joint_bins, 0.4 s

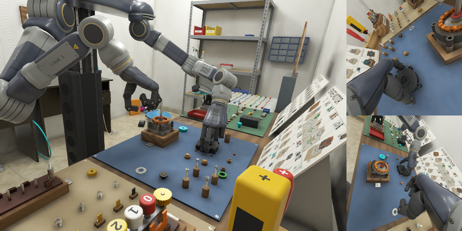R joints 63 40 -67 117 61 -91 -21, 408 -161 153, 0 0 -100, 58 81 0, 12, tips 17 27 106, 17 66 108, 6 43 74, -10 40 66, -21 39 59. L joints 24 60 -80 61 85 -62 -52, 543 44 23, -1 7 -100, -16 98 7, 90, tips 15 6 124, 23 -99 125, 6 -100 125, -10 -41 66, -21 -39 60. Torso joints 618. Base. Camera 764 -585 332, -49 82 -32, 85 53 6

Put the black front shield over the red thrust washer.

128 128 128 128 128 128 128 33 128 128 128 128 128 128 128 128 128 128 128 128 128 128 128 127 127 128 126 128 129 127 233 128 126 127 128 130 128 128 130 128 128 128 128 128 128 128 128 128 128 128
